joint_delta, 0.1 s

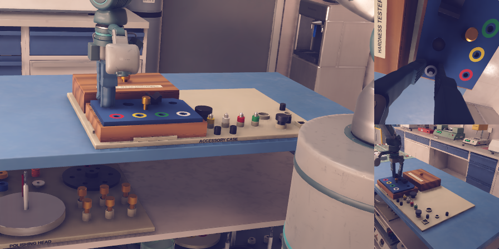R joints -62 49 85 0 46 -51, 324 562 67, 0 0 -100, -92 -39 0, 24. Torso joints 236. Base. Camera -906 343 455, 94 2 -33, 5 -100 8

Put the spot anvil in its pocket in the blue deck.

R501501499500501499532
